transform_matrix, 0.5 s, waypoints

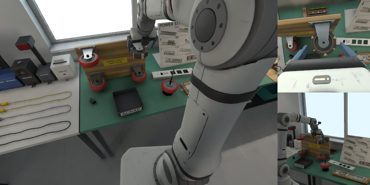R 594 107 267, 41 10 -91, 22 -97 0, 110. Camera -1 146 633, 62 -3 -78, -5 -100 0
matrix: 0.884 0.223 0.410 0.594 0.201 -0.975 0.097 0.107 0.421 -0.003 -0.907 0.267; gripper: 0.110

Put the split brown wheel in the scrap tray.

matrix: 0.884 0.223 0.411 0.610 0.201 -0.975 0.097 0.110 0.422 -0.003 -0.907 0.233
